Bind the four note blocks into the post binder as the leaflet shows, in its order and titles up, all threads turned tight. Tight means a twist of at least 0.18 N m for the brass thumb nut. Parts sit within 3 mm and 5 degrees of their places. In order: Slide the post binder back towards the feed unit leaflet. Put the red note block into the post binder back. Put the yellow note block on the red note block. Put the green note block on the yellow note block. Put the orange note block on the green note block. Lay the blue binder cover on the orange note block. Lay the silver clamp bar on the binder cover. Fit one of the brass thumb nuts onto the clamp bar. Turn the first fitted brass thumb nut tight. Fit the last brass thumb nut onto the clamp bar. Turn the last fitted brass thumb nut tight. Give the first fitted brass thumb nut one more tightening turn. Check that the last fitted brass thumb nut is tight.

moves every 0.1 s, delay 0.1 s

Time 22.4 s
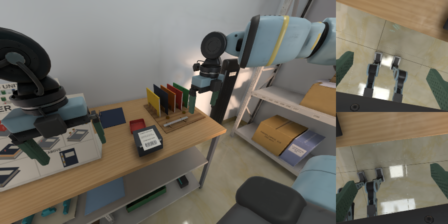C533 R535559348500600500585500553110e601505308 L442561298500600501585499553110e398519235 E468533

hold
E508500
E529500
E559500
E592500
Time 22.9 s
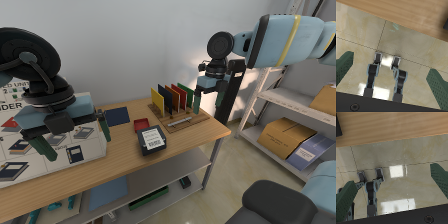C533 R547559344500600501590500544110e608505297 L450560304501600501590499544110e399519246 E474533

E620500
E640500
E650500
E649500
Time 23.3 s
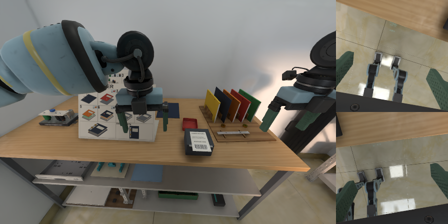C533 R602559301500600500599500489110e629505228 L498560319501600500599499489110e425519297 E506533

E637500
E615500
E585500
E550500
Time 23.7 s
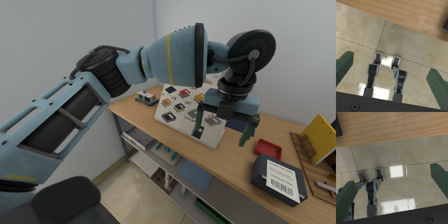C533 R625559239500600500580500440110e611505163 L545560307501600500580499440110e471519326 E537533

hold
hold
hold
hold
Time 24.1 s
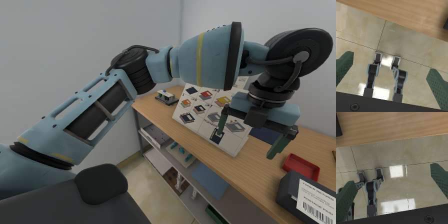C533 R626559228500600500575500433110e605505154 L552560303501600500575499433110e479519328 E542533

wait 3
L500500500499500500500
L498501501497499500500
L496502503495498500500
L495502505492497499500
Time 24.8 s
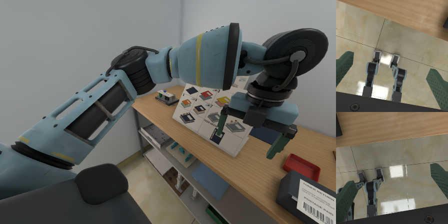C533 R626559228500600500575500433110e605505154 L551561304501600496575496435110e478521329 E542533

L493503507489497499500
L491503509487496499500e484519513
L489503511485494498500e482522514
L487504513483493498500e476525515
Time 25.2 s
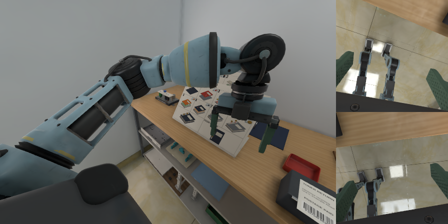C533 R626559228500600500575500433110e605505154 L547562308504597477579482442110e471528335 E542533

L484504516480492498500e474525514
L482503519479491497500e468527514
L479503523479489496500e466532512
L476501526478488495500
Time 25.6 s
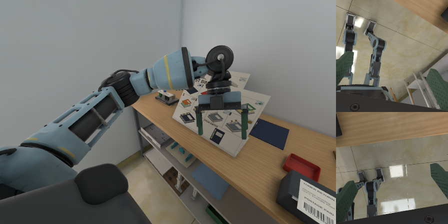C533 R626559228500600500575500433110e605505154 L539563316514585449585463462110e457540341 E542533

L471503529477487495500
L468502532478486495500
L464501535479485494500e452526499
L460499536480484494500e451525495
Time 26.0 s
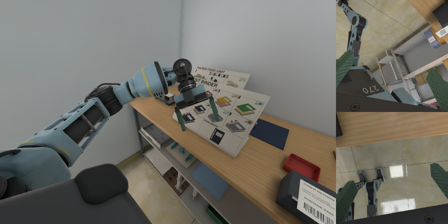C533 R626559228500600500575500433110e605505154 L527564328531565431586449491110e442549342 E542533

L456498537482482494500e449520491
L452496538484482493500
L448495537486482493500
L446492535487481494500
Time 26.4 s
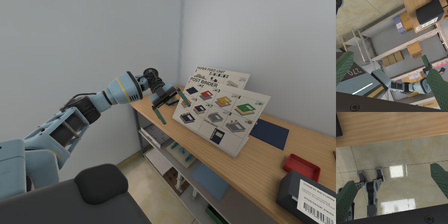C533 R626559228500600500575500433110e605505154 L504562347559539430575442532110e414558336 E542533

L446488532490481495500e453498478
L446484529492482495500
L447481526494483495500
L450476522497484496500
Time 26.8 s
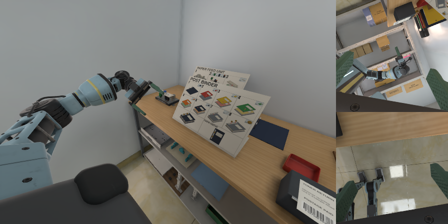C533 R626559228500600500575500433110e605505154 L480556360580525445558443558110e394554326 E542533

L454473518498485497500
L459472514500487498500
Re500501500 L465470511501489499500e481475480
L470469509501490499500e485473481
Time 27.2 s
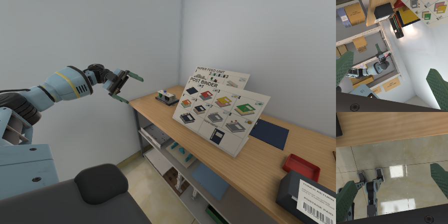C533 R626559228500600500575500433110e605505154 L461544367590521463542441569110e383544316 E542533

L475468507502491499500e488471481
L480468504503492499500e491473483
L486474502503494500500e495477487
L490476501503495500500e497479490
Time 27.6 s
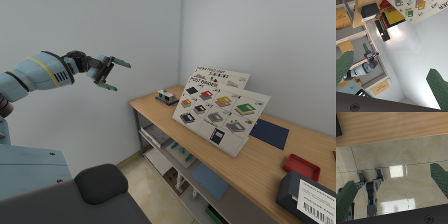C533 R626559228500600500575500433110e605505154 L452532369594521474534439571110e380534311 E542533

L493480501502496500500e498482490
L495483500502497500500e500485495
L497488500e501490497
L499493500501499500500
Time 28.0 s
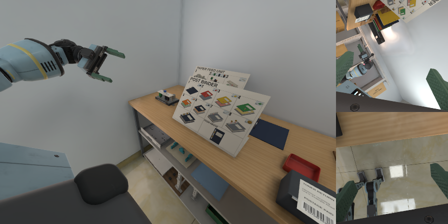C533 R626559228501600500575500433110e605505154 L449523369595522480530436571110e379525307 E542533

hold
L500499500
hold
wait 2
B502498497
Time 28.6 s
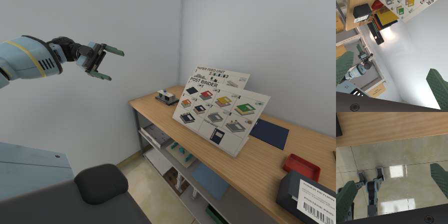C533 R626559228500600500575500433110e605505154 L449522369595523480530436571110e379525306 E542533

B508495489
B515490478
B522485467
B529479458
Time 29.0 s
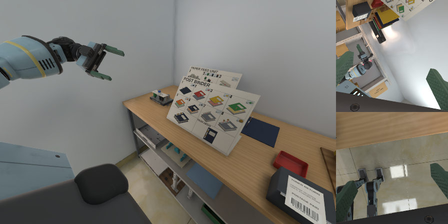C533 R626559228501600500575500433110e605505155 L449522369595522480530436571110e377525305 E542533

B535475450
B540471442
B543468435
B547465430
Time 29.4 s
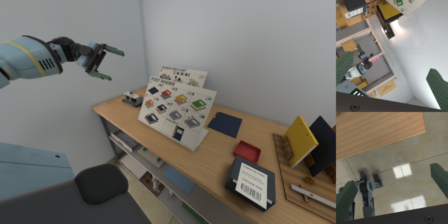C533 R626559228501600500575500433110e604505156 L449522369595522480530436571110e374525303 E542533

B549463426
B551461423
B552460421
B553460421
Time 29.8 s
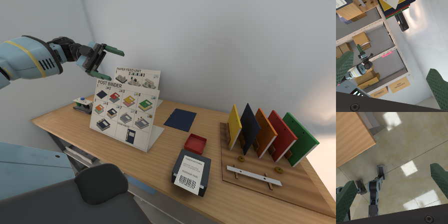C533 R626559228501600500575500433110e605505153 L449522369595523480530436571110e379525306 E542533

B552460422
B550462425
B547464429
B543467435
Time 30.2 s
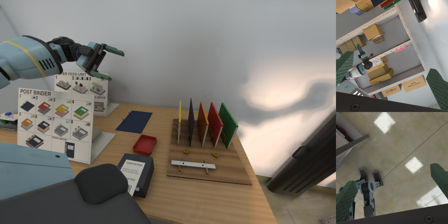C533 R626559228500600500575500433110e603505156 L449522369595523480530436571110e373525302 E542533

B539471441
B535475448
B529479457
B523484467
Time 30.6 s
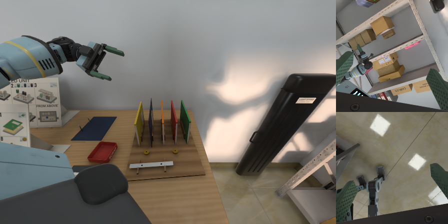C533 R626559228500600500575500433110e605505153 L449522369595523480530436571110e378525306 E542533

B516489476
B509494486
hold
hold
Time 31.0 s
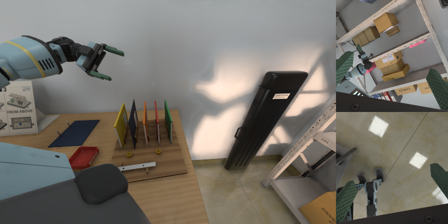C533 R626559228500600500575500433110e605505154 L449522369595523480530436571110e378525306 E542533

B500500500
R500505500e499502501 L500505500e499514503
R502514500e499508501 L502513501e498531506
R500520501e500515501 L502520501e499537506
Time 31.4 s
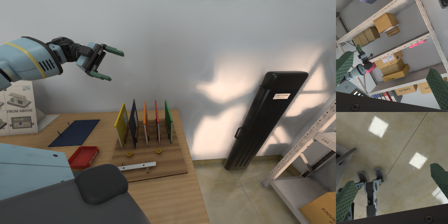C533 R625560228500600500575500433110e604503154 L449522369595523480530436571110e378525306 E542533

R499522501e500518501 L500523501e500532504
R500522500e500519501 L499522500e500528502
R500517499e500516500 L500517499e500524501
R500508499e499509499 L500509499e500515501
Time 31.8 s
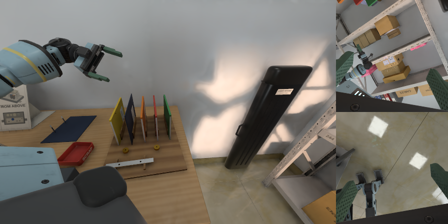C533 R624560226500600500575500433110e603502152 L447522367595523480530436571110e376532306 E542533

Re499502499 L499502499e500505500
hold
hold
R500501500
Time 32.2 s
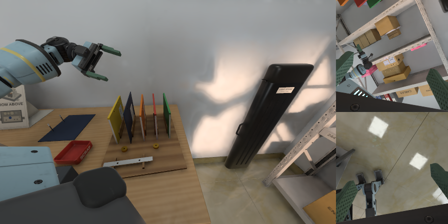C533 R624559226501600500575500433110e602502151 L447522366595522480530436571110e376533306 E542533

hold
L500500500 E510500
E530500
E551500
E556500
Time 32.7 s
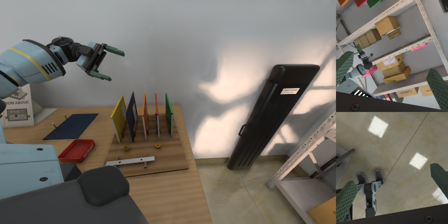C533 R623559217501600500570500428110e597502145 L457522370594523474535436568110e382533314 E546533

E541500
hold
hold
hold
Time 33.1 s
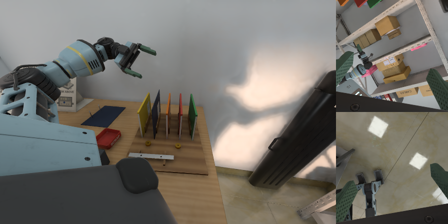C533 R620559197501600500557500418110e582502130 L481522375588522458545436562110e398533333 E555533

hold
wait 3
L500502501
L499506503499499502500
L498512507497497503500
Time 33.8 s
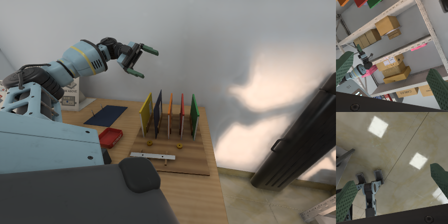C533 R619559196501600500556500417110e581502129 L482523375588523458546436562110e398533334 E556533

L497518511496496504500e500495499
L496525514495495506500e500493498
L493531517494494508500e501493499
L490537519494492510500e501491498
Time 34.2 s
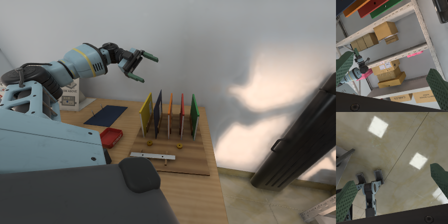C533 R619559196501600500556500417110e581502129 L481532381589527462546444569110e399530333 E556533

L486542519493491511500e502490499
L480545520493490513500e503487498
L474548520493489514500e504486499
L469550519494488516500e505486499
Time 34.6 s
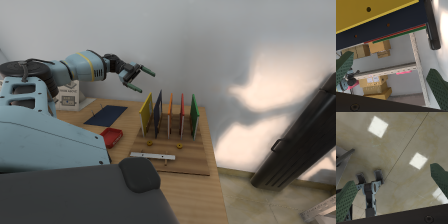C533 R619559196501600500556500417110e581502129 L473551390587539471544460580110e400525333 E556533

L462550518494488518500e507486500
L456547517495488519500e510484501
L451544514497488520500e511483501
L446539511497488521500e513483501
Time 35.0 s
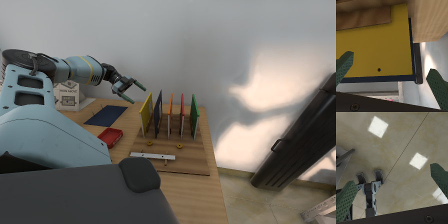C533 R619559196501600500556500417110e581502129 L458570396580556481538477590110e403521333 E556533

L442532509498489522500e515484503
L440525508499490522500e516485504
L441518506500491522500e517486504
L442511505501493522500e519487505
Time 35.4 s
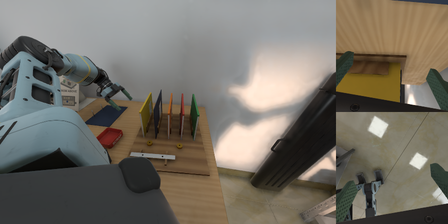C533 R619559196501600500556500417110e581502129 L433585401561579490527491596110e409514334 E556533

L445504504501495522500e520489505
L449497504502496521500e519490505
L455493504502496519500e519492505
L461490503501497518500e518494505
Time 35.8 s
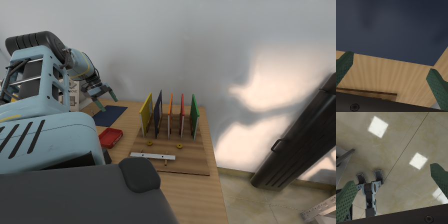C533 R619559196501600500556500417110e581502129 L409587402533594496520497598110e417509336 E556533

L467488503501498516500e517495505
L472488503501499514500e515497504
L478489503501500512500e512498503
L484491502501500509500e509498502
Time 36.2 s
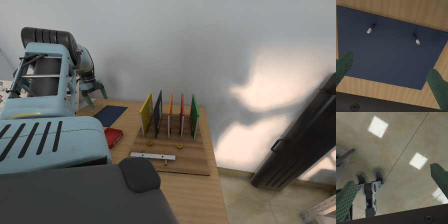C533 R619559196501600500556500417110e581502129 L394582404510599499517499598110e424507338 E556533

L490493502501500506500e507498502
L495496501
L498499500500500501500
hold
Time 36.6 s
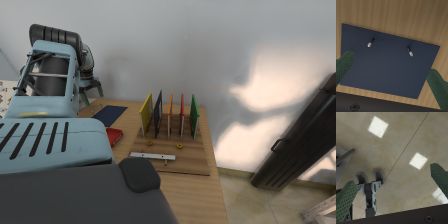C533 R619559196501600500556500417110e581502129 L389579405500600500517500598110e426507339 E556533

L500500500
hold
L500503500500500500490
L498514499
L497524498
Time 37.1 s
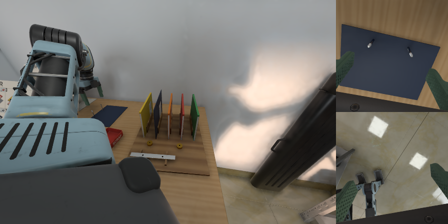C533 R619559196501600500556500417110e581502129 L388581404500600500517500598100e426508340 E556533

L496528499
L497528499
L499525499
L500521500
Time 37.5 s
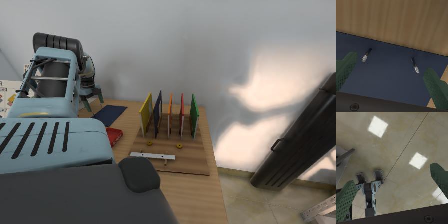C533 R619559196501600500556500417110e581502129 L387593404500600500517500598100e424512341 E556533

L500517500
L500514500e501507504
L500508500
hold
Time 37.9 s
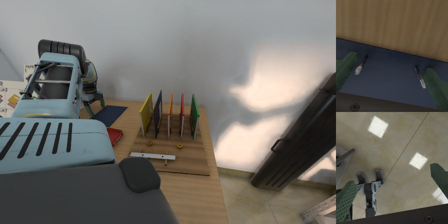C533 R619559196501600500556500417110e581502129 L387599404500600500517500599100e424514342 E556533

hold
L500499500500500500476
hold
hold
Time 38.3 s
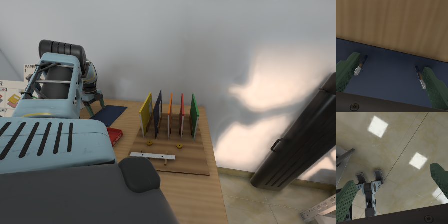C533 R619559196501600500556500417110e581502129 L387599404500600500517500598086e424515342 E556533

L500500501
hold
hold
hold
L500500500500497500500
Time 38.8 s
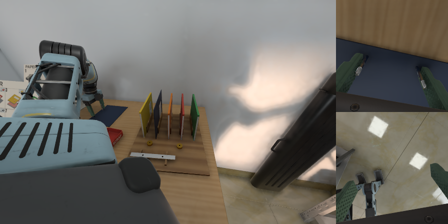C533 R619559196501600500556500417110e581502129 L387599404500600500517500598085e424515342 E556533

L500500499500493500500
L500500498500488500500
L501499498500483500500
L501499498500481501500
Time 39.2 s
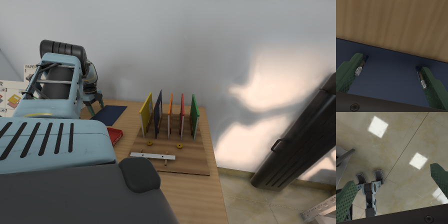C533 R619559196501600500556500417110e581502129 L387599404500600500504500600085e425515343 E556533

L501499497500481501500
L500500496500481500500
L500500496500481500500
L501499495500481501500
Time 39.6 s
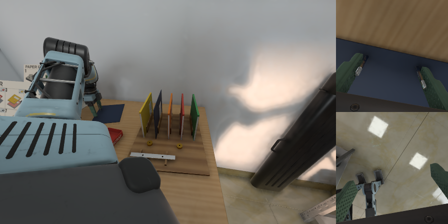C533 R619559196501600500556500417110e581502129 L388599402500600500475500597085e427514343 E556533

L501499494500482501500e511496501
L501500494500482500500
L501500494501481500500
L502499493500481501500
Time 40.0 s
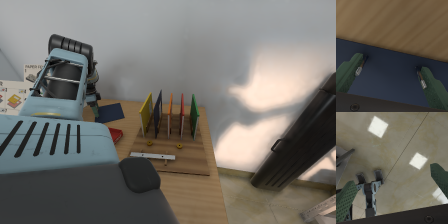C533 R619559196501600500556500417110e581502129 L388599400500600500452500587085e430512343 E556533

R500500500 L503499494500481501500
L503500495500481500500
L504500495500481500500
L504500496500482501500
